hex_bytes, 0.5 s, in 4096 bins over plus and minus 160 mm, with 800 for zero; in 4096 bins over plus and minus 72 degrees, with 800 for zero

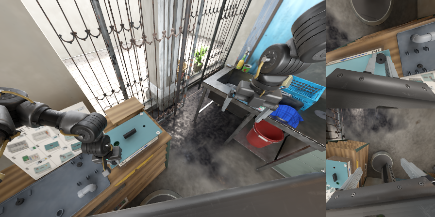R 300 337 278, 0 100 0, 89 0 -45, 110. L -247 609 182, 0 100 0, -98 0 -18, 25. Base. Camera 768, 0 74 67, 100 0 0

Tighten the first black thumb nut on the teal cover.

8008008008008008000008057FA7F87FF8033DEAC2800800800
